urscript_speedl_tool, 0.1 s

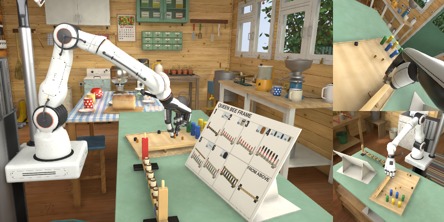R 43 408 1269, 1 100 0, 69 0 72, 0, tips 21 52 177, 23 80 178, 9 63 94, -14 59 84, -31 57 76. Base. Camera 486, 0 23 97, 100 -1 0

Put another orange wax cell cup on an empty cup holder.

speedl(in_tool([-0.148, -0.180, -0.055, 0.06, -0.02, 0.18]), a=5)
rq_move(255)
set_thumb([0.000, 0.000, 0.000])
set_index([0.000, 0.000, 0.000])
set_middle([0.000, 0.000, 0.000])
set_ring([0.000, 0.000, 0.000])
set_little([0.000, 0.000, 0.000])
set_base([0.000, 0.000, 0.00])
